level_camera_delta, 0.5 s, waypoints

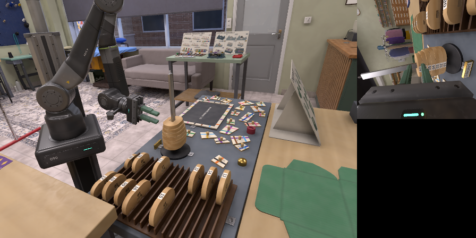R -105 321 694, 88 23 -42, -19 97 12, 24. Base. Camera 464, -2 43 90, 100 5 0

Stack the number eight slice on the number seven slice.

R476516429537492562500 B500500500
